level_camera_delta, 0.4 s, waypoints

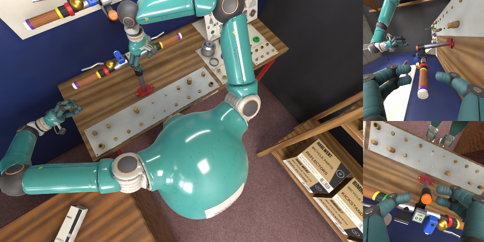R -139 656 511, 5 100 0, -53 3 -85, 45, tips 0 -32 129, 12 31 131, -12 30 130. L -444 765 361, 81 -1 59, -11 98 17, 43, tips 0 31 129, 12 -30 131, -12 -29 131. Base. Camera 932, 3 94 35, 100 -3 0

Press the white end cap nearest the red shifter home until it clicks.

done
